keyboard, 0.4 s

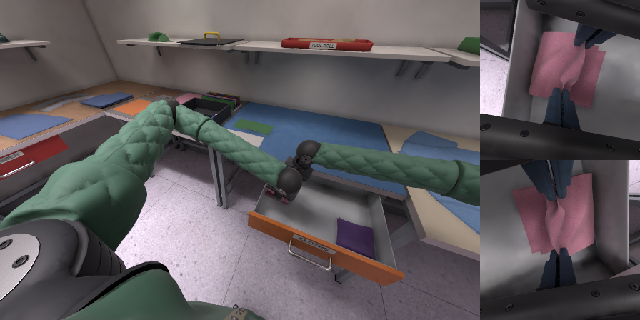R 229 561 504, -10 97 23, -83 -20 52, 3. L 167 572 438, 7 89 46, 83 20 -52, 2. Base. Camera 1260, 0 66 76, 100 0 0

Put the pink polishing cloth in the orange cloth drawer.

R> d1 f3 L> d1 f1 x2
